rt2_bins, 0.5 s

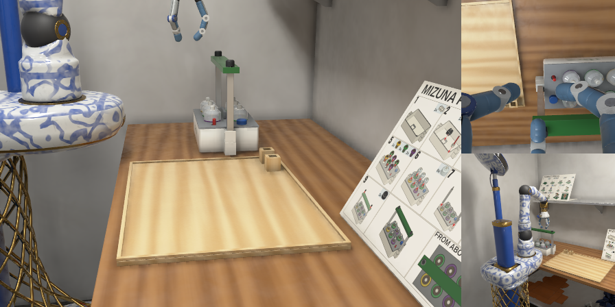R 393 48 328, 1 0 -100, 55 84 1, 44, tips 0 -30 146, 26 15 146, -26 15 146. Base. Camera 315 -1283 394, 14 95 -28, 99 -15 0

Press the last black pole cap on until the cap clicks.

1 128 128 128 128 128 128 176 128 128 128 128 128 128 128 128 128 128 128 128
